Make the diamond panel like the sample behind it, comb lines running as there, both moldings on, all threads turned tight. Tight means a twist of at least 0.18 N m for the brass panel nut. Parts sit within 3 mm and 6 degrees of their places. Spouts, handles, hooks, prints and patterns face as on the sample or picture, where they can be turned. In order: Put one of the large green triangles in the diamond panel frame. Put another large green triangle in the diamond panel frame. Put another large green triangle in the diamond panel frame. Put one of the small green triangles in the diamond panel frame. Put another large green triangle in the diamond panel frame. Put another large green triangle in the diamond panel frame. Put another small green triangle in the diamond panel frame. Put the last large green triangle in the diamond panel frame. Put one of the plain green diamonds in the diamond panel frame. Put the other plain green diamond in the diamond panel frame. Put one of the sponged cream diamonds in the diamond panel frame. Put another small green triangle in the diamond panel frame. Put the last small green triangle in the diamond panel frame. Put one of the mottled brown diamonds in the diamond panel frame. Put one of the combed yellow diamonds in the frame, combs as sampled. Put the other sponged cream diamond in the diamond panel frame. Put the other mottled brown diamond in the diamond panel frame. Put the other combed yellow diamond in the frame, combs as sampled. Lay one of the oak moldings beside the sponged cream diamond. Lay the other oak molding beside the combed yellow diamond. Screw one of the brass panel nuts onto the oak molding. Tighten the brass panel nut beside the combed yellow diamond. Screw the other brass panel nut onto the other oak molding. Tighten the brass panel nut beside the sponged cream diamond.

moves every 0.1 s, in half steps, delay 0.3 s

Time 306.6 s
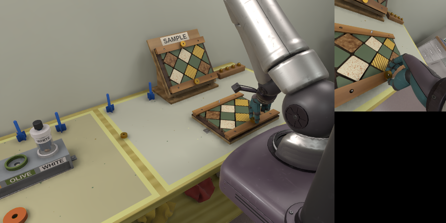C532 R579638451499600500523500597014t505532622i525560625m505562625r490543556l478542551e537509410

hold
R503496499501514498500
R503496499501528498500
R503496499500542500500
R503496499500550500500
R503496499500550500500
R503496499500544500500
R503496499500530500500
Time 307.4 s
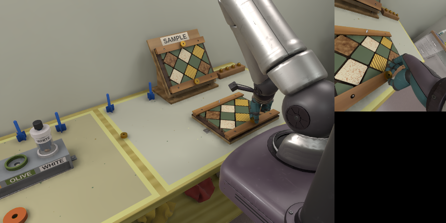C532 R579638451499600500540500592014t504532622i525560624m505561624r490543556l478542551e532510408

hold
Rt515524492i497489496m500487494
R503496497
hold
hold
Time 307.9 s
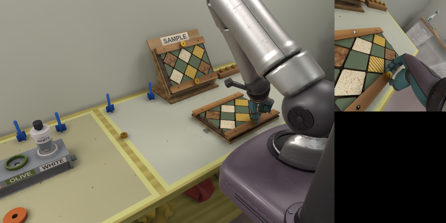C532 R579638451499600501556500583013t501533621i525559624m505562625r490543556l478542551e527511405

Rt509512497i498495498m500493497
R505494498t500499500i499500500m500499500
Rt500497500i500502500m500502500
R506494496498502499500t501496500i500504500m500503500
Rt506489501i501512500m500510499r500499502l500499501
R501498496498498499500t511489502i500513500m500509500r500497503l500500503
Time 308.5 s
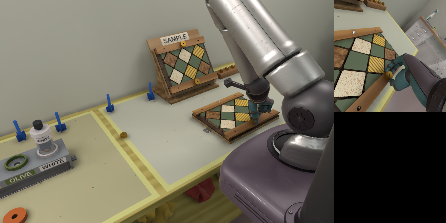C532 R578638451499600501557500582014t498532621i526559624m505563625r490543556l478542551e526511405

R500500500500482500500t511492503i498510501m501506501r500498506l500499504
R499500502500462500500t509498502i498504501m501502501r500499504
R500500500500448500500t505500501r500500503l501498504
R501500498500446500500t503501501i499499500r500500502e552490525
R501500496500460500500t502500500r500500502l501499503
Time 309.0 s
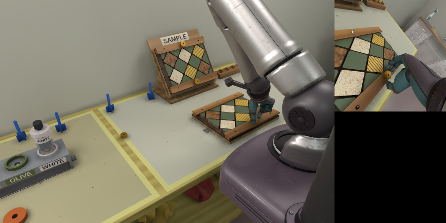C532 R579638451500600500553500585039t510520624i525574625m506573625r490540561l478541555e529510406

Rr500500502
Rt501500500r500500502
R500498500r500500502l500500501
hold
hold
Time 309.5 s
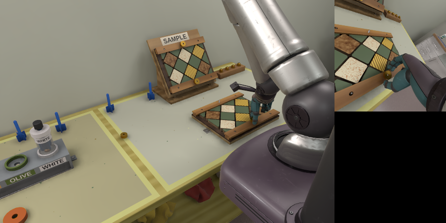C532 R579638451500600500527500596038t514520624i524573625m506573625r490540564l479539559e536509409

hold
R501498498t500505500i500495500m500495500
hold
R500500496t500505500i500495500m500494500
R501502498t500504500i500495500m500494500
R501504498t500504500i500495500m500494500
Rt500504500i500495500m500494500
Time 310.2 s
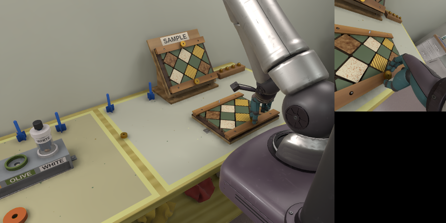C532 R579638451500600500527500596029t515525624i524569625m506569626r490540566l479539560e536508409

Rt500499500i500495500m500500499
R501500498500502500500t501506498i500497499m500496498
R501500498500516500500t502518494i499493497m500491496r500501498l500500498
R501500498500532500500t503527491i498489496m499487495r500500497l501500497
R501500498500550500500t502521494i498491497m499490496r500500497
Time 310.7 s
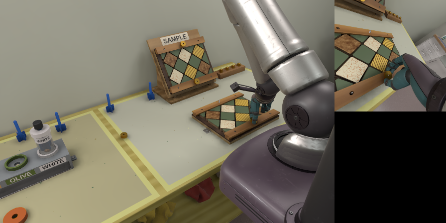C532 R579638451500600500527500596022t515527624i524563626m506564625r490540566l479539560e536509409

R501500498500564500500t503522493i498491497m500489496r500500497l501501497
R503500499500564500500t505524492i498490497m500488495r500500497
R503500497500556500500t508527490i498488496m499486494r500500497l500500498
R503500497500536500500t510528490r500500497l500500498
Rt512528490l500500498
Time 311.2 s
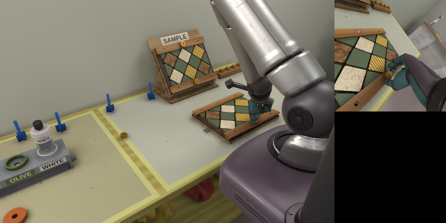C532 R579638451500600500557500582019t510529623i524562625m507563625r490540561l479540555e526511405

R503498497500508500500t513528490i497488496m500485494r500501497l500501498
hold
Rt515528489m499485493l500501498
Rr499501499
R503500499500506500500
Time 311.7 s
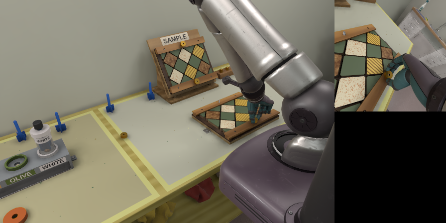C532 R578638451500600501570500572017t508530623i525561625m507564626r490541557l479541552e521513402

R503500499500516500500t517528489i496487495r500502499l500501500
R503500499500530500500
R503500499500544500500
R503500497500548500500t519528488
R503500497500546500500
R503498497498536499500t523529488m499483492
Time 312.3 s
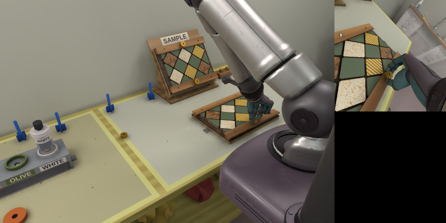C532 R578638451500600501576500565017t507530623i524561625m506564625r490543556l478542551e517516400

hold
hold
R504498495499506502500
hold
hold
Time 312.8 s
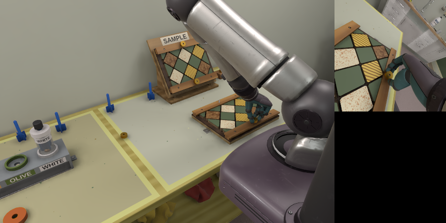C532 R578638452500600501589499545016t504531622i524560624m506565625r490543556l478542551e511520398

R504498495500520500500
R502498494500536500500
R501498496500546500500i497487495m501485493
R501498496498548499500i496486494e478530500
R501498496497536501500
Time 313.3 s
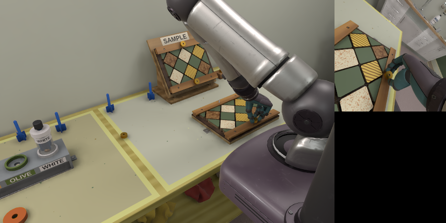C532 R579638451500600501592500540015t504531622i524561625m504563625r490543556l478542551e509522398

Ri495485494m499483493
hold
R505500493
Rt520528489i497486495m500482492
hold
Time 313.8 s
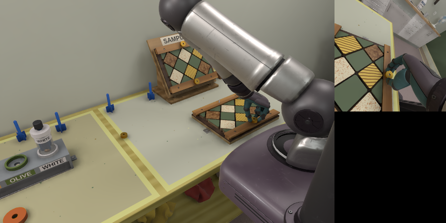C532 R578638452500600501598500518017t509531623i524561624m505565626r490543556l478542551e507525398

Rt511514496i498493497m501491496
R505498493t499500500i499500500m501500500
Rt500498500i499503500m500502500
Rt501496500i500505500m499504500
R505492493t503489500i499511500m500509499r500499502l500499501
R506484491500500500500t505490500i499514500m501509499r500497503l501498505
R488472497500492500500t504494501m502504500r500498506l500499503
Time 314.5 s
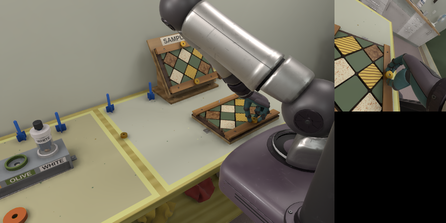C532 R578638452499600501599501517021t508529623i525562625m504567626r490543556l478542551e507525398

R462466498500484500500t503499501i499503501r500499504l501498503
R428466497500476500500t502500501i500499501l501498503
R397472493500468500500r500500502
R376482491500460500500l500500502
R364490491500456500500r500500502l500500502
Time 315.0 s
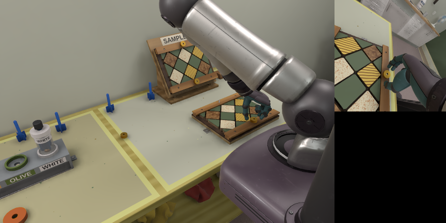C532 R575633450499600500598500521041t513519624i524575625m506575625r490540562l479539555e506521391

R359496491500454500500r500500502
R357498490500454500500r500500502
R359498491500454500500l500501501
R359500491502454501500
R359500491502454501500
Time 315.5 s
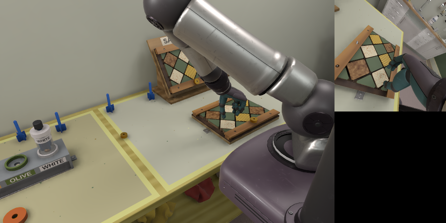C532 R548630449500600500587500549040t514519625i524574626m506574625r490540565l479538559e499519372

R360500489500454500500
R360498489499454502500
R359498491499454502500r500500501
R359498491499454502500
R359500491500452500500
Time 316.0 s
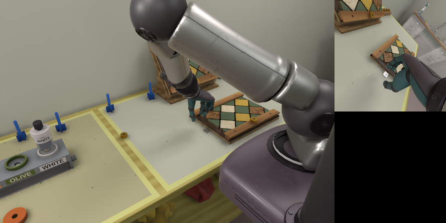C532 R518630448500600501567499575040t514519625i524574626m506574625r490540565l479539560e496520358

R359498491500452500500
R359498491502454501500
R359500491501454503500
R360502489499454502500
R366510490499456502500
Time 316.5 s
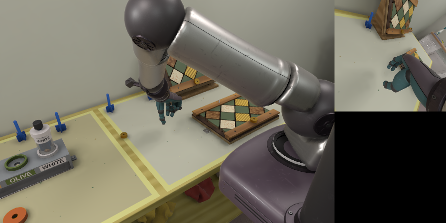C532 R488630446501600500538500593040t514519625i524574626m506574625r490540566l479539560e494522354

R376520491500460500500
R397534493502466501500
R426546496501472503500
R456548497499480502500
R481540499499488502500
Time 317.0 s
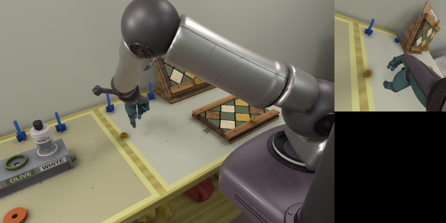C532 R459633445500600500507500600040t514519625i524574626m506574625r490540566l479539560e492527356

R494526498
R501512498
R501504498500498500500
hold
hold
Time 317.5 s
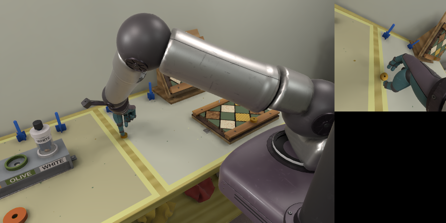C532 R451641445500600500495500600040t514519625i524574626m506574625r490540566l479539560e489532358

hold
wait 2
R504502500
R504508500
R504518500
R503524499
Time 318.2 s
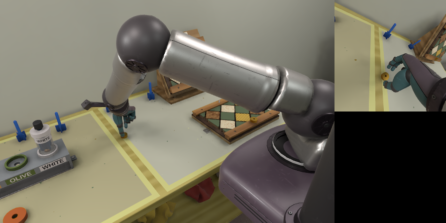C532 R451642444500600500494500600040t514519625i524574626m506574625r490540566l479539560e489533358

R503522499
R503516499
hold
hold
hold
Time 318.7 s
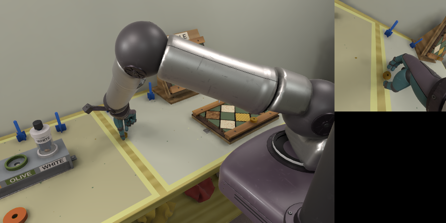C532 R451646444500600500494500600040t514519625i524574626m506574625r490540566l479539560e488536359

hold
R503500499t501506500i500494500m500495500
hold
Rt500505500i500494500m500495500
R501500498t500505500i500494500m500495500
Rt500505500i500494500m500495500
Rt500505500i500494500m500495500
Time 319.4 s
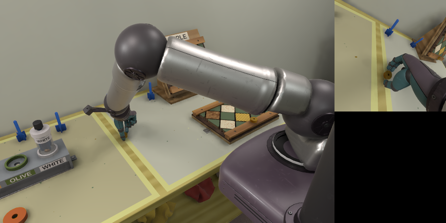C532 R451647444500600500494500600030t515524625i524569626m506570625r490540566l479539560e488536359

R503498499t500500499i500499500m500495500
Rm500494499
Rt501505499i499496499m500499499
Rt501512498i499493498m500498499r500500498l500500499
Rt501513498m500498499r500500497l501500497
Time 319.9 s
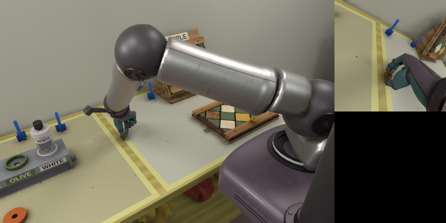C532 R451647444500600500494500600023t515526625i524564626m506563626r490540566l479539560e488536359

Rt501513497i499493498m500496498
R503492499t502513497i498492498m500495498r500500497l501500497
R504482500501498503500r500500497
R507464503501492503500l500500498
R517446507500484500500r499500497l500500498
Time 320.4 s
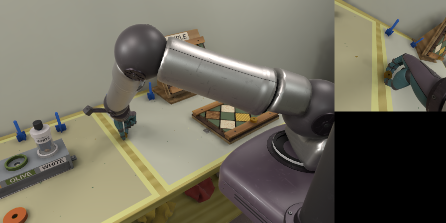C532 R451647444500600500494500600020t514528625i524563626m506563625r491540563l479539557e488536359

R538434517500476500500
R568432529500468500500r500501497l500501498
R596442545500462500500t502514496i499491497l500501498
R613460552500458500500t502515496i499490497m500495498r500501498l500501498
R622476555500456500500t502517496m500494498
